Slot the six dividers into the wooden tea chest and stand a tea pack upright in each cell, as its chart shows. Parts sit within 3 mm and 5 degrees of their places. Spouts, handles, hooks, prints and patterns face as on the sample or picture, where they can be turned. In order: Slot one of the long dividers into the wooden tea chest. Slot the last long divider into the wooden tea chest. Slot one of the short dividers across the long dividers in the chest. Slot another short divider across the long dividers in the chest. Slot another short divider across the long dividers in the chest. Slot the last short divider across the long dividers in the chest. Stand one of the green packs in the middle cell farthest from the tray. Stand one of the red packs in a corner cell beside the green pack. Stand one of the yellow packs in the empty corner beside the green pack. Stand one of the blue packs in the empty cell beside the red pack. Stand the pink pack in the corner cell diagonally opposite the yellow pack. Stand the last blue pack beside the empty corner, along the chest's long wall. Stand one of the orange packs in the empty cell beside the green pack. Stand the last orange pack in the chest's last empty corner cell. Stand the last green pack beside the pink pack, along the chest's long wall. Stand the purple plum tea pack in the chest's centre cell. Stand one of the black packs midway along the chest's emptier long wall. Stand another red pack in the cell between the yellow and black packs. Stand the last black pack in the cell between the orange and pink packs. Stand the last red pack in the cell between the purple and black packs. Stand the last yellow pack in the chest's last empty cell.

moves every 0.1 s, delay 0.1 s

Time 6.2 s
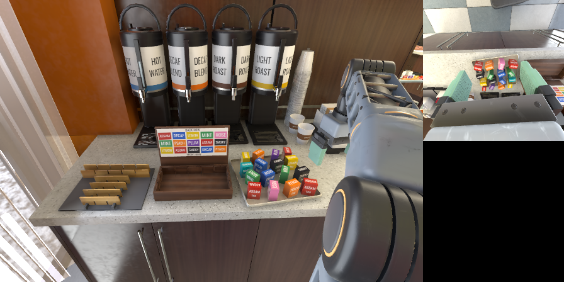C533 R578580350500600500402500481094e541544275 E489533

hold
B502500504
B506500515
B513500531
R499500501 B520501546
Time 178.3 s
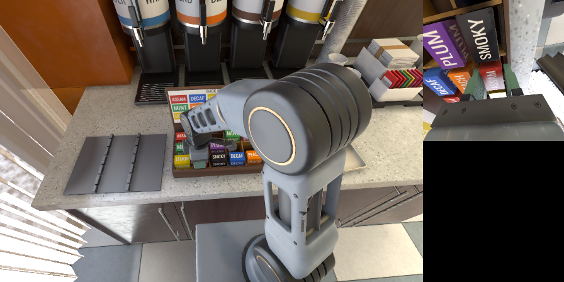C553 R491647339499600500506500400038e527540285 E496553

R514473502
R531476506500499500500
R547483509500498500500
R558491511500496499500
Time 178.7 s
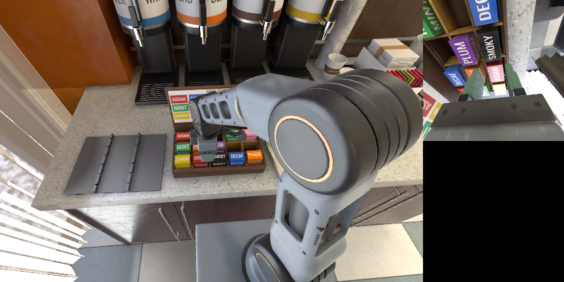C553 R506637342498600500508500400043e533538278 E496553

R563496512500495499500
R565499512500495499500
R566500512500495499500
R566501512500494499500
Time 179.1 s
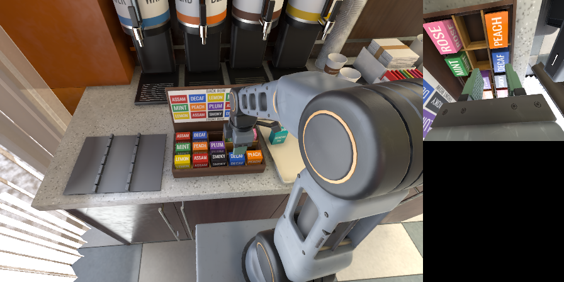C553 R533636347499600500516500401043e539537277 E496553

R565501513500494499500
R565500513500494499500
R565500513500494499500
R565500512501494499500
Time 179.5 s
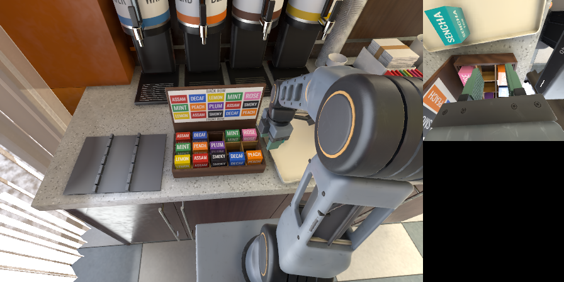C553 R556636351499600500523500403043e544538282 E496553

R566501513500495499500
R566501513500495499500
R566501513500495499500
R565500512
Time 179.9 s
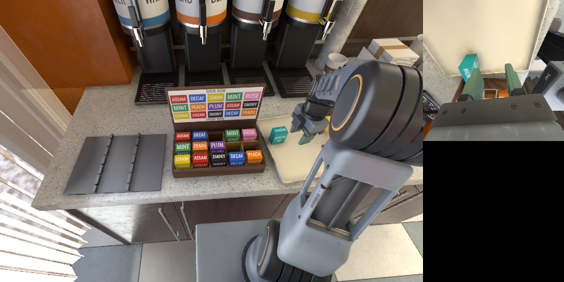C553 R586636357500600500531500405043e553542290 E496553

R566500513500498499500
R566501513
R565501513
R560504512
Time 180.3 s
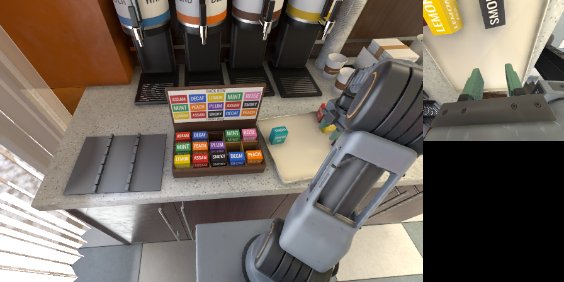C553 R610636361500600500532500405043e566549298 E496553

R551507510
R535510507
R519511504
R507508503
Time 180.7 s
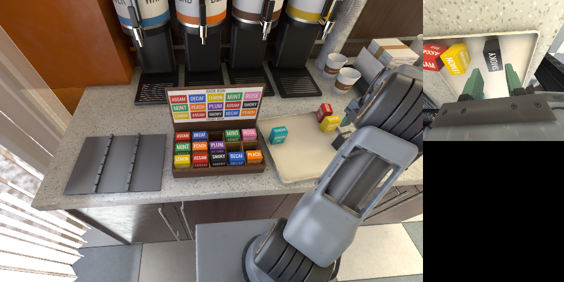C553 R625639364500600500532500405043e575556304 E496553

hold
hold
hold
R500508499
R500517499500499500500
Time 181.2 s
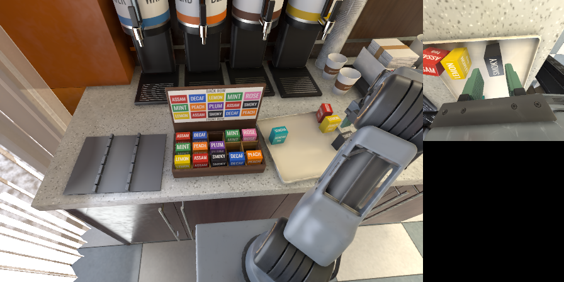C553 R626641364500600500532500405043e575557304 E496553

R500522499
R500521500500500500487
R500515500
R500508500
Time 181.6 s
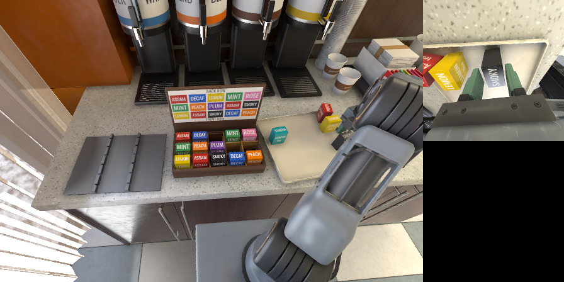C553 R626650364500600500532500405043e577560306 E496553

R500502500
hold
hold
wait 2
R500493500
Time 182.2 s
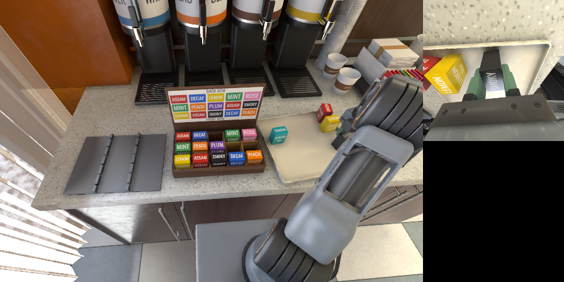C553 R626650364500600500532500405032e577560306 E496553

R500485500
R500471500
R500461500
R498457500
